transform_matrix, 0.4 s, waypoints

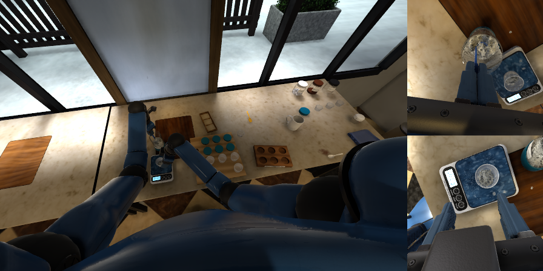R 461 139 159, 7 42 -91, 98 -17 0, 66. L 636 210 190, 8 3 -100, -73 -68 -8, 6. Base. Head -10 57. Camera 99 -13 922, 53 -10 -84, -18 -98 0
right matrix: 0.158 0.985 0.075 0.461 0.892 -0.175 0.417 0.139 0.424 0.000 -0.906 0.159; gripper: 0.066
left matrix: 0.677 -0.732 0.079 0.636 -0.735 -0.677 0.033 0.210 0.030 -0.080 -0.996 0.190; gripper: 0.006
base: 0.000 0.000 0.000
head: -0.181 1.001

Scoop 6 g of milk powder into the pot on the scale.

right matrix: 0.158 0.985 0.075 0.461 0.892 -0.175 0.417 0.139 0.423 0.001 -0.906 0.159
left matrix: 0.643 -0.710 0.288 0.620 -0.699 -0.697 -0.158 0.230 0.313 -0.100 -0.945 0.202; gripper: 0.000
head: -0.181 1.000
